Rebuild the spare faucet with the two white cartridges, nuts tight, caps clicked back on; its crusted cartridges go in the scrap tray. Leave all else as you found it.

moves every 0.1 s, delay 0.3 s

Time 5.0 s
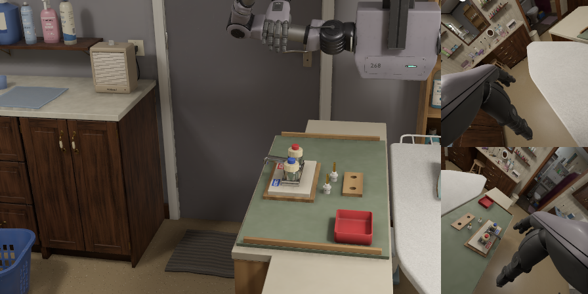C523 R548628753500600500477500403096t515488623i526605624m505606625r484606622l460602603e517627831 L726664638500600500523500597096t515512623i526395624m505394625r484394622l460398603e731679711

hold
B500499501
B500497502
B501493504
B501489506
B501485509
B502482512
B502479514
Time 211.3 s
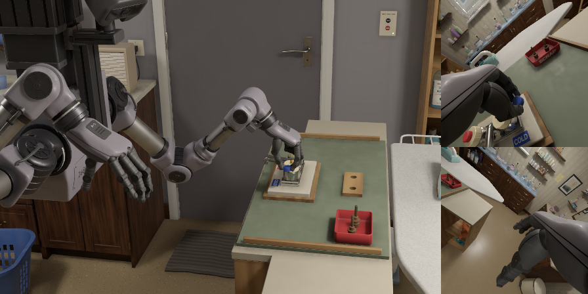C523 R448628502500600500598500478096t515488623i526605624m505606625r484606622l460602603e371627470 L545699675503600500403503524016t515472624i522439626m505442626r488458557l473461553e460702701

L503500513
hold
L500501500
hold
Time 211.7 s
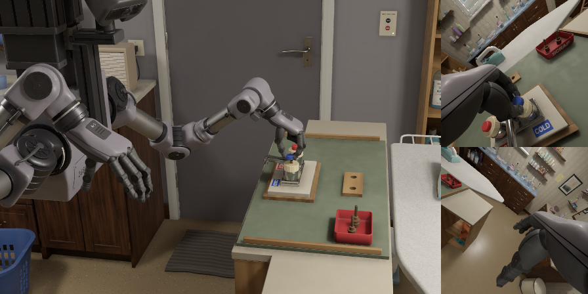C523 R448628502500600500598500478096t515488623i526605624m505606625r484606622l460602603e371627470 L548698688503600500403503524016t515472624i522439626m505442626r488458556l472461551e458694713

hold
L501505499503500501500
L502509499505500502500
L502510498
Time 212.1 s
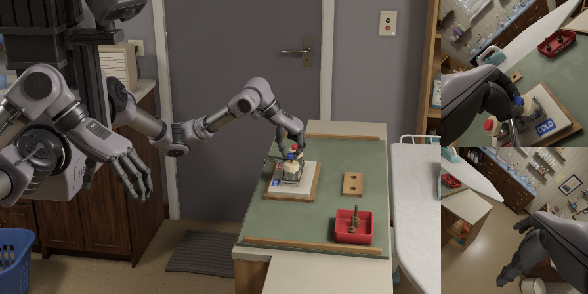C523 R448628502500600500598500478096t515488623i526605624m505606625r484606622l460602603e371627470 L549698688503600500403503524016t515472624i522439626m505442626r488458556l472461551e457694713

L501507500
hold
L500502500
hold
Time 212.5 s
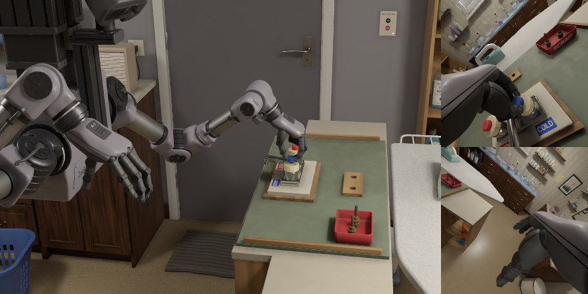C523 R448628502500600500598500478096t515488623i526605624m505606625r484606622l460602603e371627470 L549702688501600504403500524015t515472624i522440625m505443626r488458556l472461551e459697708

hold
hold
Lt501491498i500505499m500504499
Lt500501500i500501500m500501500
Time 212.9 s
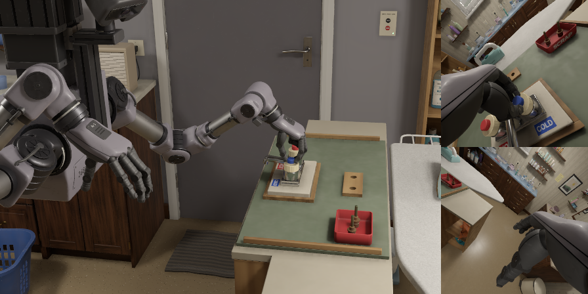C523 R448628502500600500598500478096t515488623i526605624m505606625r484606622l460602603e371627470 L549702688501600504403500524016t515472624i522439626m505442626r488458556l472461551e458698708

Li500499500m500499500
hold
Lt500500499i500499500m500499500
Lt500501500i500499500m500499500
L500497500t500505500i501495500m500495500
L501494500t500507500i501491499m500488499r500501505l500501504
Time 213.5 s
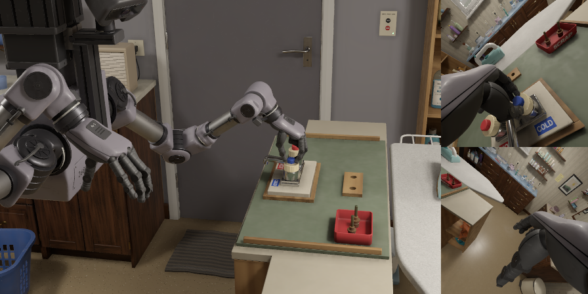C523 R448628502500600500598500478096t515488623i526605624m505606625r484606622l460602603e371627470 L549702688501600504403500524019t515474624i522438626m505441626r488458556l472461551e459698708

L505488499t500509500i501490499m500486499
L511487498498500501500t500507500i501491500m500488500r500501505l500501505
L516492496497500501500t500504500m500494500r500501505l500501504
L517502497497500501500t500501500r500501504l500501503
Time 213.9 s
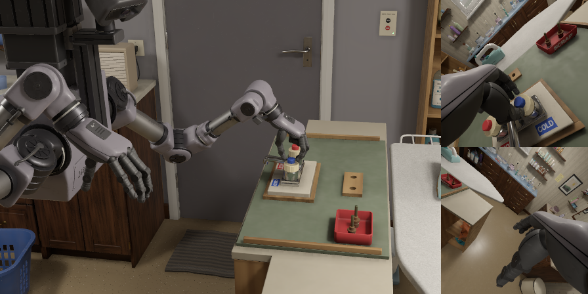C523 R448628502500600500598500478096t515488623i526605624m505606625r484606622l460602603e371627470 L550700688501600504403500524036t515481624i523429625m505430625r488459560l473462555e460697707

L511510498t500499500r500501503l500500502
L504513500
L500515500t500497500r500500501
L499518500t500494500
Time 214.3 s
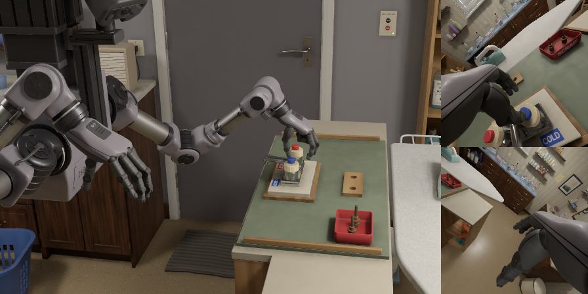C523 R448628502500600500598500478096t515488623i526605624m505606625r484606622l460602603e371627470 L556699686500600500403500524047t515486624i523424626m505424625r489460565l473463559e466696702

L498521500t499492500
L497523499t499490500
Lt498488500
Lt498487500
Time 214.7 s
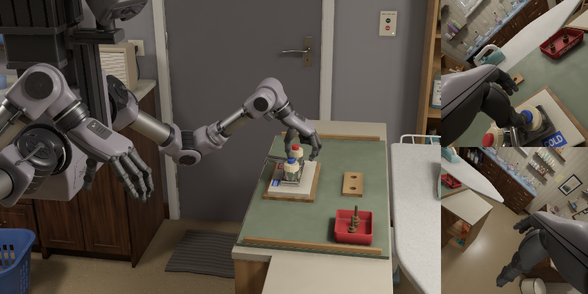C523 R448628503500600500598500478096t515488623i526605624m505606625r484606622l460602603e371627470 L557699687499600501403498524051t516490624i523424626m505424625r489460566l473462559e467696700

Lt499485500
Lt499484500
Lt499483500
Lt498483500
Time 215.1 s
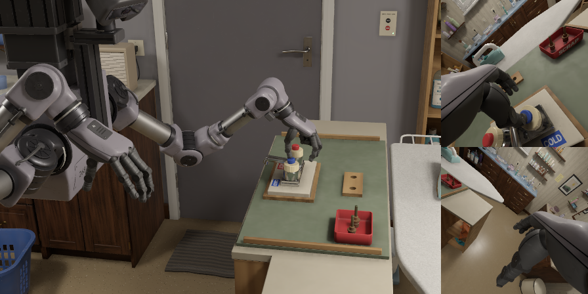C523 R448628503500600500598500478096t515488623i526605624m505606625r484606622l460602603e371627470 L557700687497600501403497524050t515489624i523424626m505424625r489460566l473462559e468696699

Lt498482499
Lt498482499
L497520500t498484499i500497500m500497500
L497506500t498488499i501493500m500493500
L498488500t498493500i501491500m500490500
L500468500t498500500i501490500m500490500
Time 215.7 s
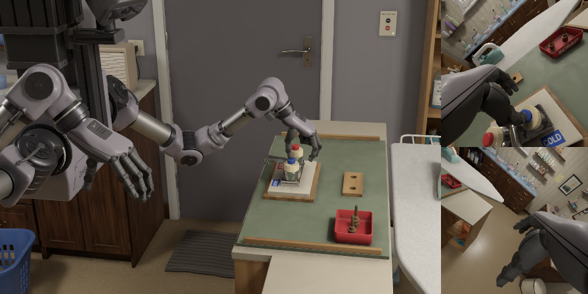C523 R448628503500600500598500478096t515488623i526605624m505606625r484606622l460602603e371627470 L556699687497600501403496524048t515487625i523424626m505424625r489460566l473462559e468696699

L501454501t501515501i501489500m500490500
L500460500t501522500i501489500m500489500
L500472499t502521499i501489500m500489500
L500484499t501517498i501492500m500489500
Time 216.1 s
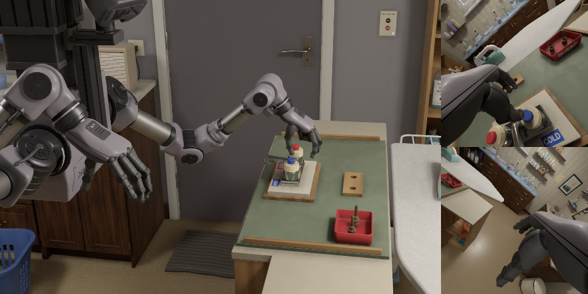C523 R448628502500600500598500478096t515488623i526605624m505606625r484606622l460602603e371627470 L556691687499600501403499524055t513482625i524412626m505412625r489460566l473462559e471692701

Lt501512498i501492499m500490500
Lm500494500
hold
hold
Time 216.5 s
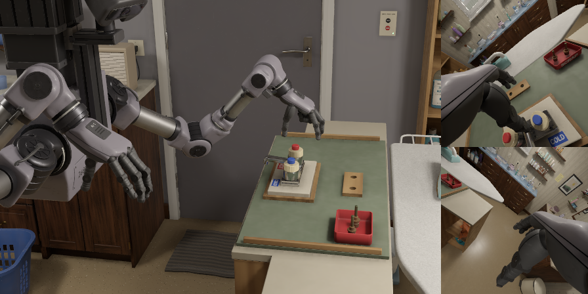C523 R448628502500600500598500478096t515488623i526605624m505606625r484606622l460602603e371627470 L556681686500600501403500524095t515508624i526398626m505398626r489460566l473462559e475689700

hold
hold
hold
hold
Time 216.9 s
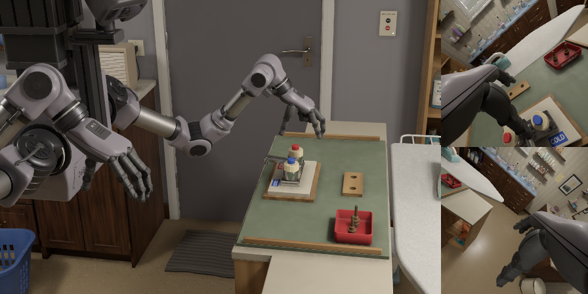C523 R448628502500600500598500478096t515488623i526605624m505606625r484606622l460602603e371627470 L556681686500600501403500524096t515512623i526396625m505394626r489460566l473462559e475689700

hold
hold
hold
hold
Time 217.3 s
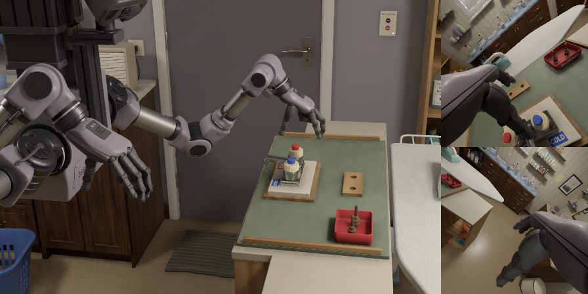C523 R448628502500600500598500478096t515488623i526605624m505606625r484606622l460602603e371627470 L556681686500600501403500524096t515512623i526396625m505394626r489460566l473462559e475689700

done
